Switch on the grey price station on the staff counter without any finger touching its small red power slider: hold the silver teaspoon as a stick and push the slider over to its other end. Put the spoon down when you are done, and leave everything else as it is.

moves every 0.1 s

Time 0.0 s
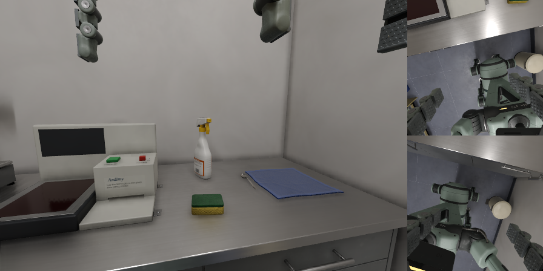C509 R526485285500600500598500521116e591464248 L447485293500600500598500521116e403464233

hold
R501500500
R504500502501501501500
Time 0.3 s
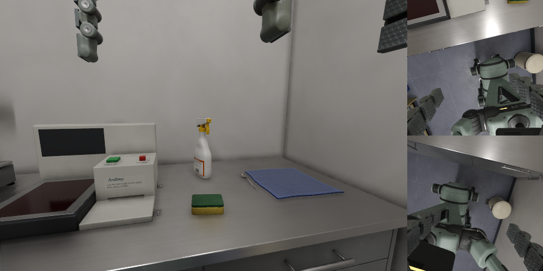C509 R526485285500600500598500521116e592464248 L447485293500600500598500521116e403464233

R509499504502503501500
R515498506503504502500e509504491
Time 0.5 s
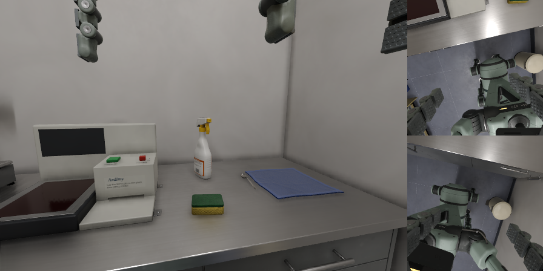C509 R528484286499600502598501519116e593465248 L447485293500600500598500521116e403464233

R521498509504506503500e514507486
R527498511506507504500e518510485
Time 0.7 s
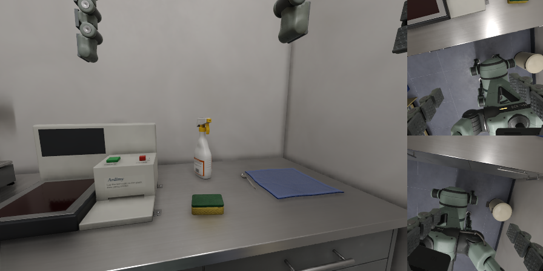C509 R532484288497600505599503515116e596466245 L447485293500600500598500521116e403464233

R533499512507508505500e522514483
R539501513507509506500e525518482
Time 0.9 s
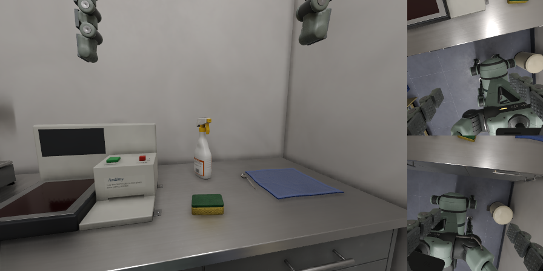C509 R539484291493599510599506509116e601469241 L447485293500600500598500521116e403464233

R544503514507510506500e527521481
R548506515507511506500e528525482
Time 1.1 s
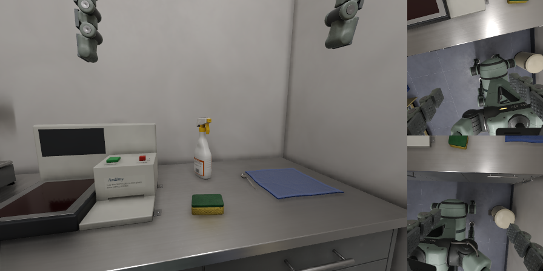C509 R549485294489598516599511502116e607474237 L447485293500600500598500521116e403464233

R551510515507510507500e529530483
R552515516507509507500e529534484
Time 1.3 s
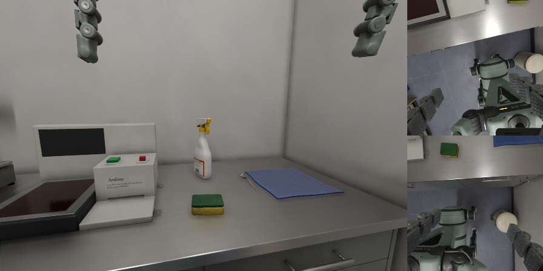C509 R560487297484596522598517495116e614481234 L447485293500600500598500521116e403464233

R552520517506509507500e528537487
R549526518506508507500e527541492
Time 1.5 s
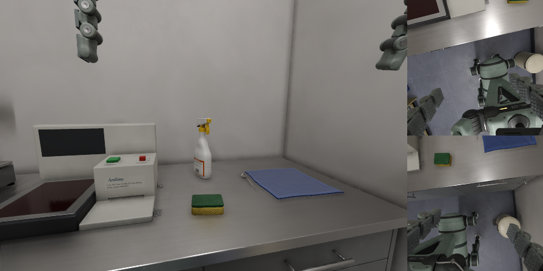C509 R572491301480594527597524489116e620489231 L447485293500600500598500521116e403464233

R544531520505506506500e525544496
R539535523504504506500e522544502
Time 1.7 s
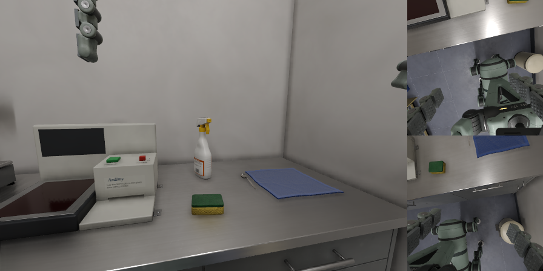C509 R582498305476591532594530486116e626499230 L447485293500600500598500521116e403464233

R530538526504502505500e519543507
R521540528504501504500e516543513
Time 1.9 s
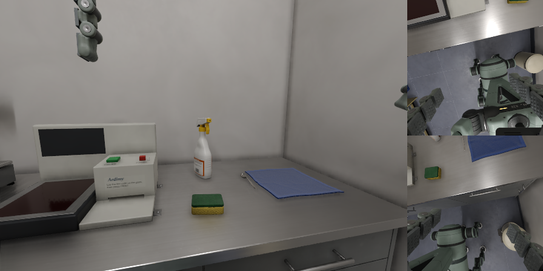C509 R589506311472589535592535486116e631509232 L447485293500600500598500521116e403464233

R511539530503499502500e513542518
R502538531503496501500e509538523
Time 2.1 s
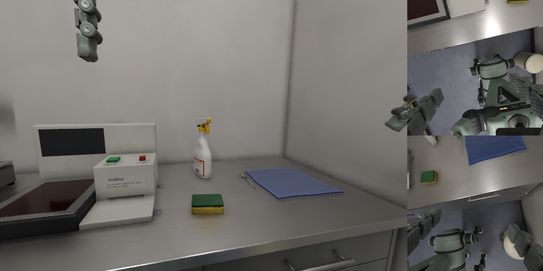C509 R591515318469587538592538487116e634519236 L447485293500600500598500521116e403464233

R493535532504495500500e505533527
R486531532504494498500e502528530
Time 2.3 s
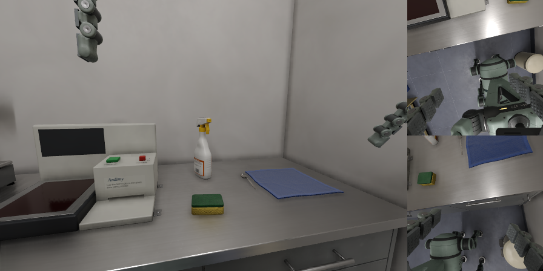C509 R590523325467586539592539492116e635527242 L447485293500600500598500521116e403464232

R479527531504492497500e500524532
R474522530505492496500e497519532
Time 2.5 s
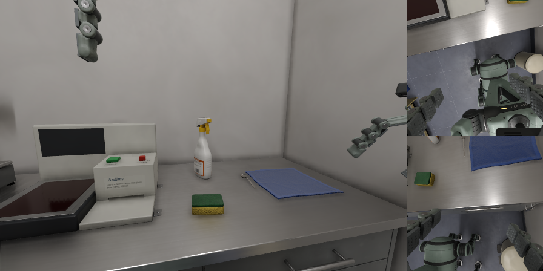C509 R586529332466585539593537499116e635532249 L447485293500600500598500521116e403464232

R472517527506492495500
R471513524506492495500e493511530
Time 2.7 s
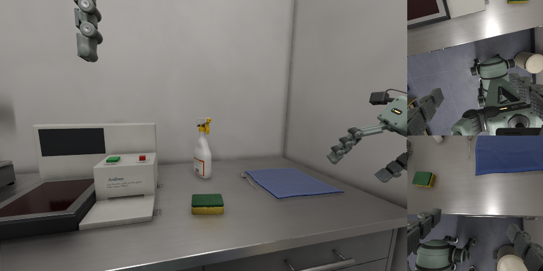C509 R579533338467585541594534507116e633535257 L447485293500600500598500521116e403463232

R471509521506492495500e493505527
R472506518505492495500e492501522
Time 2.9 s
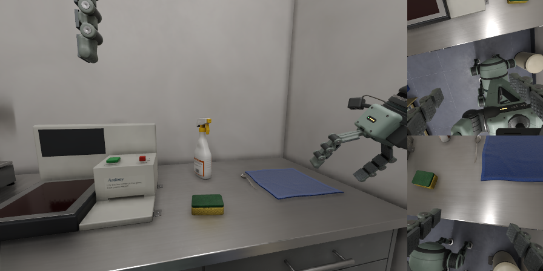C509 R573536343468585542595529514116e632537263 L447485293500600500598500521116e403464232

R474503515505493495500e492499519
R477502512505494495500e492499519
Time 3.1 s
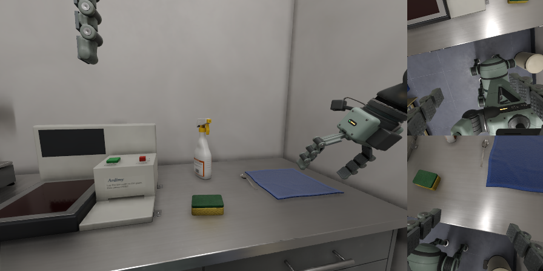C509 R567536346469584543595525520116e630537268 L447485293500600500598500521116e403464232

R482501509504495496500e493497514
R486501507503496497500
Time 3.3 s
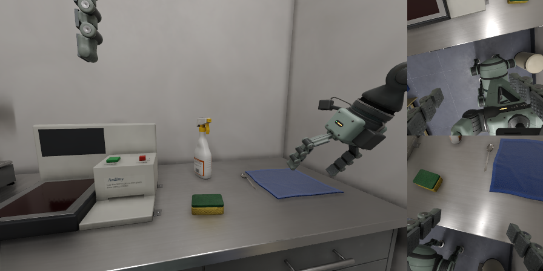C509 R564536348470584545595522524116e628536272 L447485293500600500598500521116e403464232

R490500504503498498500
R495500502502499499500
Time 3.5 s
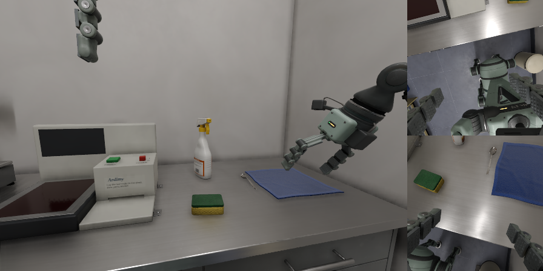C509 R560537349471584546595518527116e628536274 L447485293500600500598500521116e403464233

hold
hold
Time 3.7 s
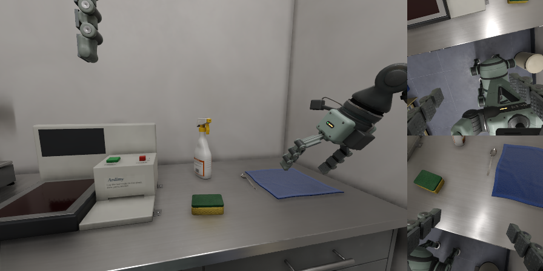C509 R560536350470583546594518528116e627536274 L447485293500600500598500521116e403464233

R500501501500500500495
R499502505
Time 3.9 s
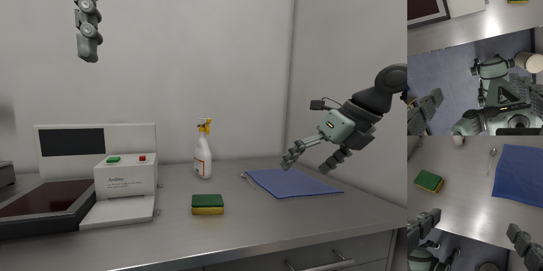C509 R560537350471583547594518528116e627536274 L447485293500600500598500521116e403464233

R497504511500500499480
R494507522500501497500
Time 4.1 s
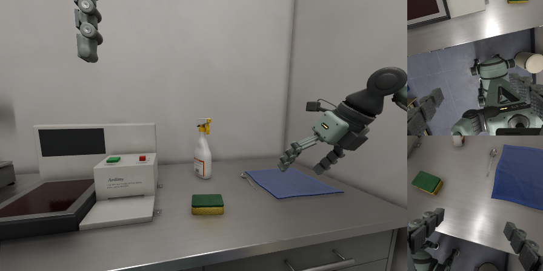C509 R559538353472584547595517527102e626536276 L447485293500600500598500521116e403464233

R492510533500502496467
R490512541501502496500
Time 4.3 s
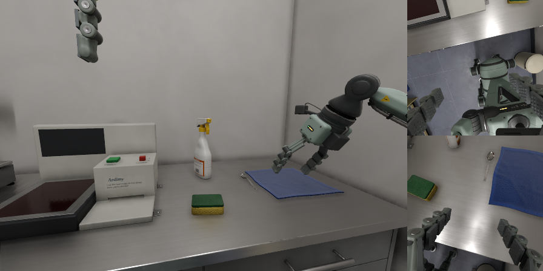C509 R557540361475585547596514526083e623537282 L447485293500600500598500521116e403464233

R489514545502502495465e480500529
R488515546502502494500
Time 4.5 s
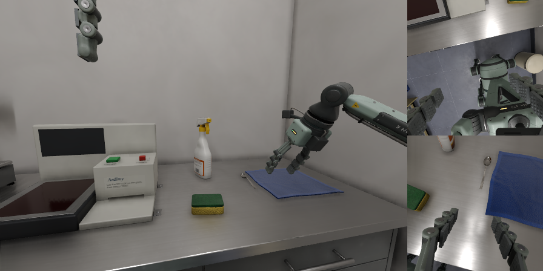C509 R554543372479585548596510525059e618536289 L447484293500600500598500521116e403463233

R488514546502502495475
R488514547501502495500
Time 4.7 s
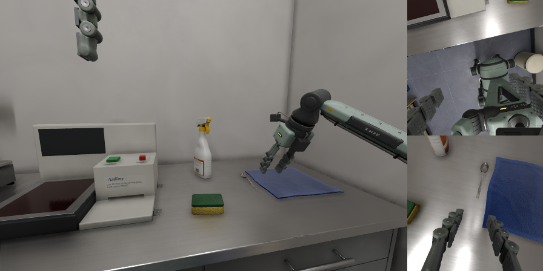C509 R552546382483586548597506524043e613536295 L447484293500600500598500521116e403463233

R489514547501502496500
R489514542502502496500
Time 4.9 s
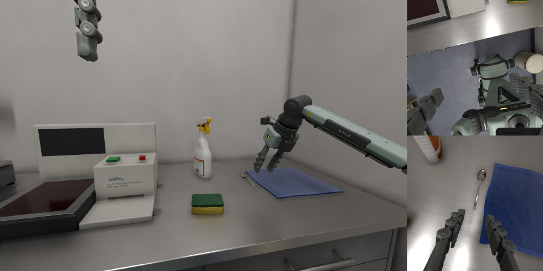C509 R549549392486586548597503523041e606536302 L447484293500600500598500521116e403463232

R491514535
R494511524502501499500
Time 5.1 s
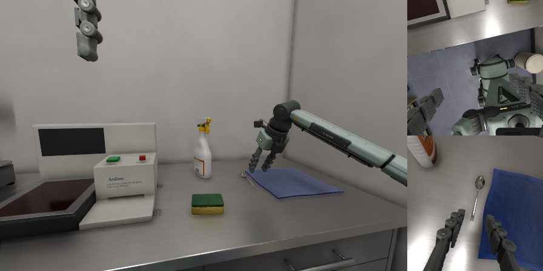C509 R547552397488586549598502522041e601537306 L447484293500600500598500521116e403463233

R498509514
R500505505
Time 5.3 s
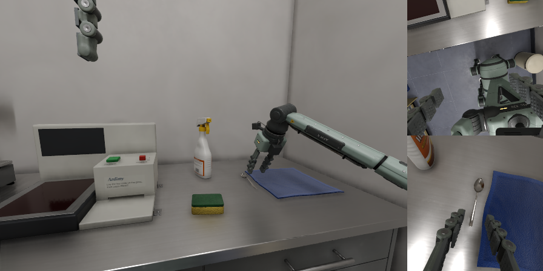C509 R547554401488586550598501522041e599537308 L447484293500600500598500521116e403463233

R500502501
hold
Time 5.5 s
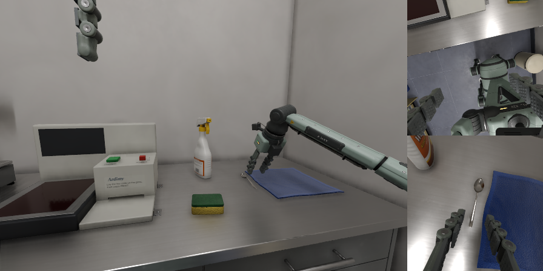C509 R547555401488586550598501522041e599537308 L447484293500600500598500521116e403463233

hold
R499504503500500499489
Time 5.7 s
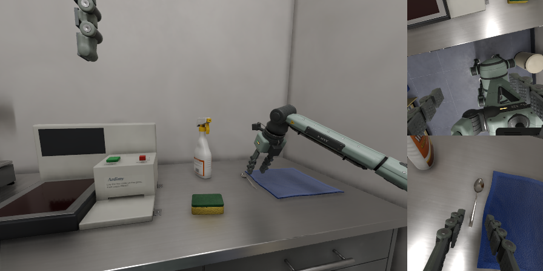C509 R547555401488586550598501522041e599538307 L447484293500600500598500521116e403463233

R497510507500500499481
R496520513500501500500
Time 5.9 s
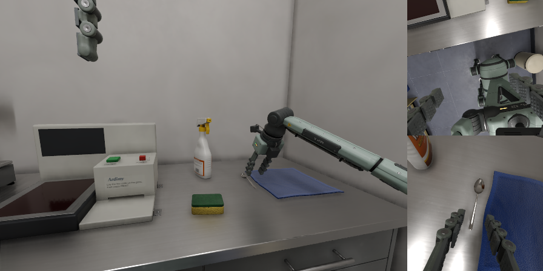C509 R546558403489586550598500521041e598538308 L447484293500600500598500521116e403463233

R496527517
R496525516501501499500
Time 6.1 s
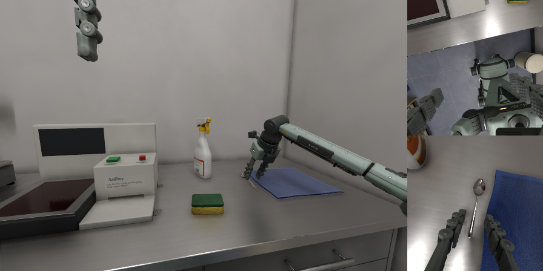C509 R545564407489586550598500521033e596540309 L447484293500600500598500521116e403463233

R497518512
R498513507
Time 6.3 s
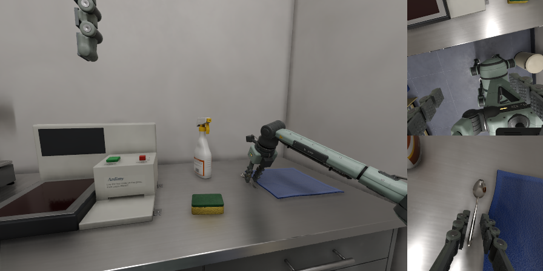C509 R545567409490586551598499520022e595541310 L447484293500600500598500521116e403463233

R499509505500500500478
R500505503
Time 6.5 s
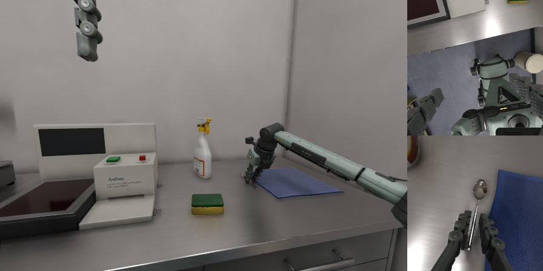C509 R544569410490586550598499520012e594542311 L447484293500600500598500521116e403463233

R500503501
hold
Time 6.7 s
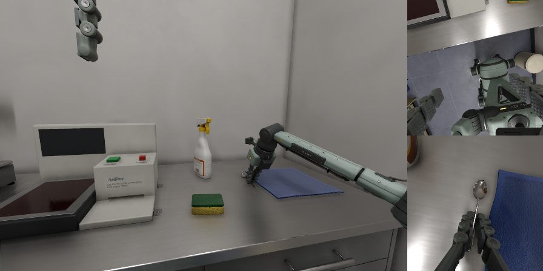C509 R544569410490586551598499520006e594542311 L447484293500600500598500521116e403463233

hold
R498497497
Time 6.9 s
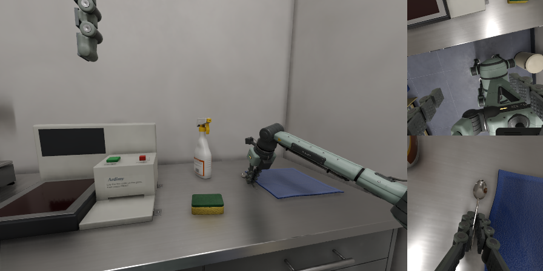C509 R544569410490586551598499520006e594542311 L447484293500600500598500521116e403463233

R494492493
R483485487499500500500
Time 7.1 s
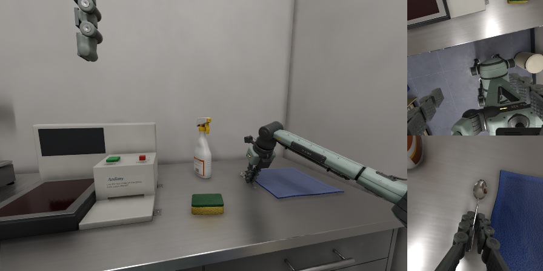C509 R542567408490586550598499520006e594542311 L447484293500600500598500521116e403463233

R472481481
R463479478498500500500
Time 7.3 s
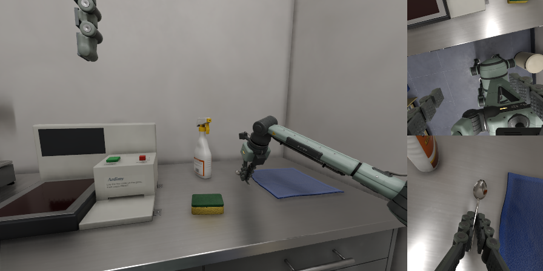C509 R537563405490586550598499520006e593540312 L447484293500600500598500521116e403463233

R460479477
R458479477498500500500
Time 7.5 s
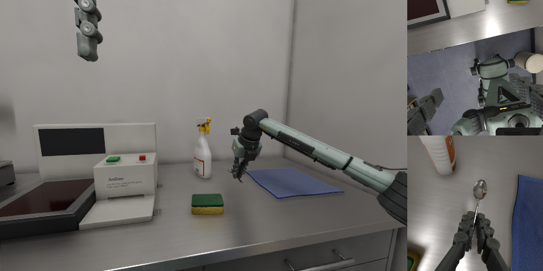C509 R526558398491587549598500520006e589538314 L447484293500600500598500521116e403463233

R458479477
R457479477498499500500
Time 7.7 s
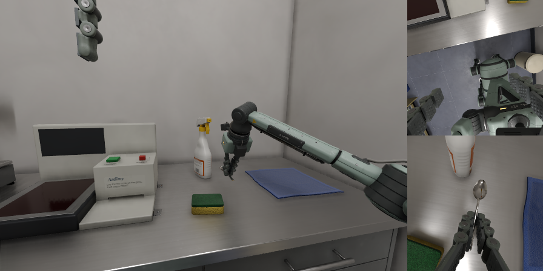C509 R517553393491587548598500520006e585535316 L447484293500600500598500521116e403463233

R457479477
R458479477498500499500
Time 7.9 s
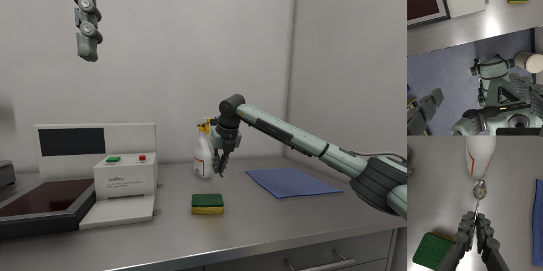C509 R507548388491588547598500520006e579532318 L447484293500600500598500521116e403463233

R458478477
R458478477498500500500
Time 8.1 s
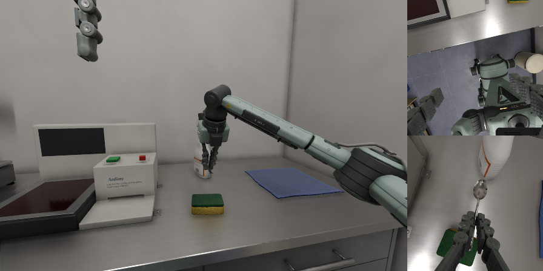C509 R498543383492589546598499520006e572528320 L447484293500600500598500521116e403463233

R459479477498500500500
R458479477497500500500e468478502
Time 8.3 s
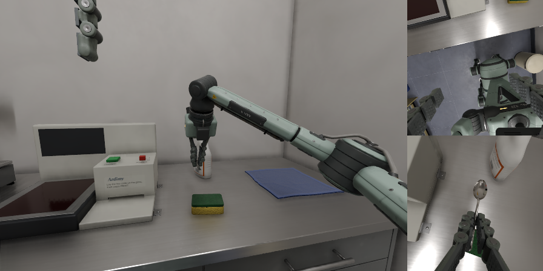C509 R491540379492589544598499520006e565525321 L447484293500600500598500521116e403463233

R458479477497500500500e467471499
R458480476497499500500e467467496
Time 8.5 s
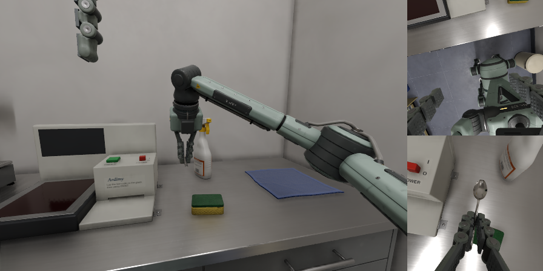C509 R479534372492591541598499520006e557518321 L447485293500600500598500521116e403463233

R457483475496499500500e465471494
R456485475495500499500e463472490
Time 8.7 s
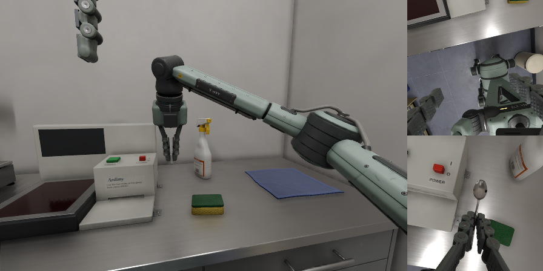C509 R469531367492592538598500521006e549512319 L447485293500600500598500521116e403464233

R456488475494500499500e459477489
R458493477494499499500
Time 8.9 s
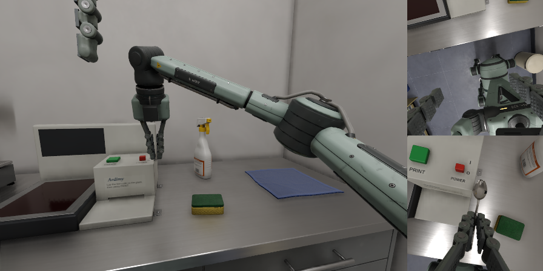C509 R460528361494594533598499521006e540506317 L447485293500600500598500521116e403464233

R463498482494499499500
R474503491495500500500
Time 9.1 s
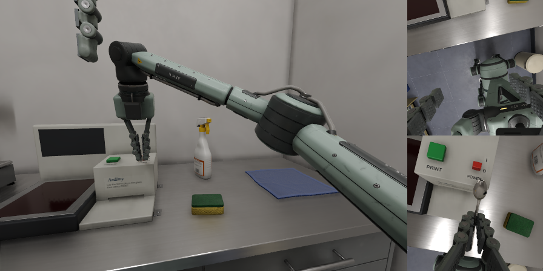C509 R452528358495596529598499521006e531504315 L447485293500600500598500521116e403464233

R485504499497500500500
R494503502
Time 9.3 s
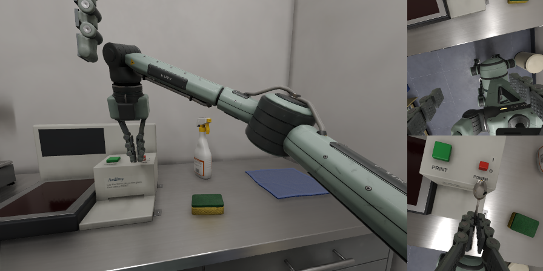C509 R450529358495596527598499521006e526505314 L447485293500600500598500521116e403464233

hold
hold
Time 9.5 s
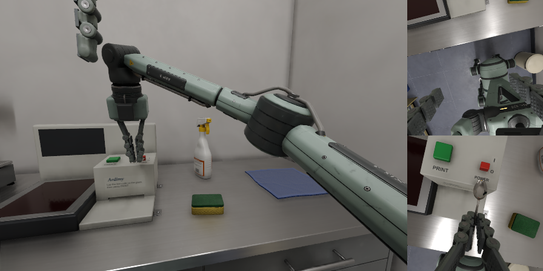C509 R449529358495596527598499521006e526505314 L447485293500600500598500521116e403464233

hold
hold
R500501502
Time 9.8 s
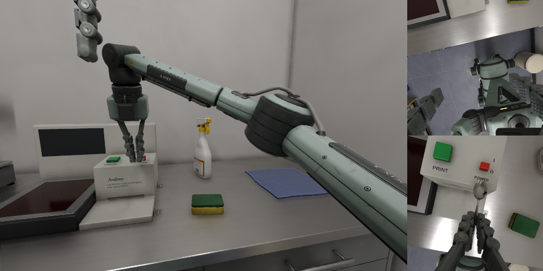C509 R449529358494596527598500521006e526505314 L447485293500600500598500521116e403464233

R499501505
R498502508499500500500
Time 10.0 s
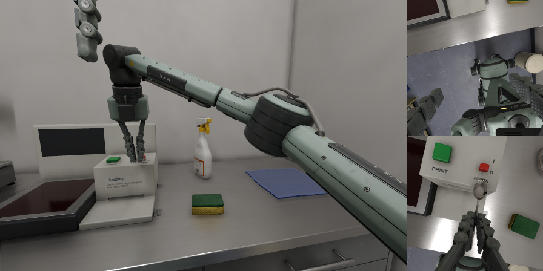C509 R449530359494596527598500521006e525505314 L447485293500600500598500521116e403464233

R497502510
R497502511
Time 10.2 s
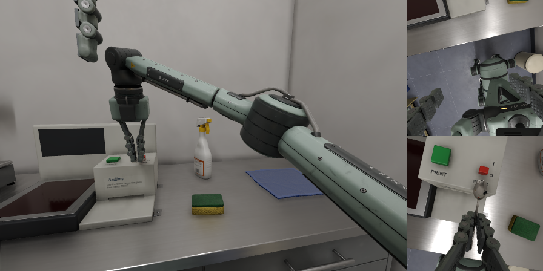C509 R449530361495596526598500521006e523505313 L447485293500600500598500521116e403464233

R498502510
R498501509
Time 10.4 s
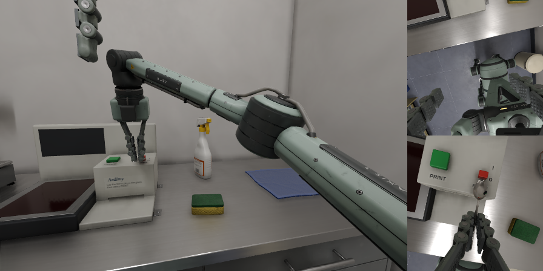C509 R448531364495596526598500521006e522505312 L447485293500600500598500521116e403464233

R498500508
R498500508
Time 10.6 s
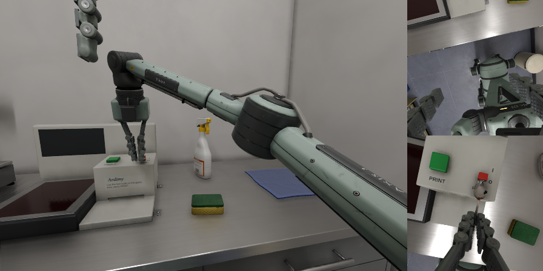C509 R448530365495597526598500521006e520505312 L447485293500600500598500521116e403464233

R498500510
R498501510
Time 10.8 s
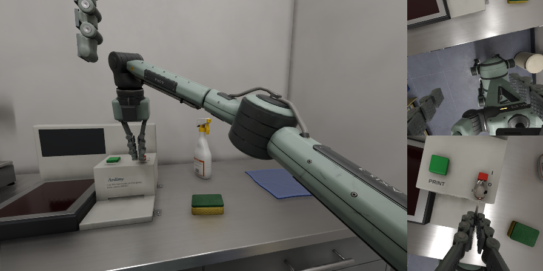C509 R447530367495597526598500521006e518505311 L447485293500600500598500521116e403464233

R498501509
R499501509
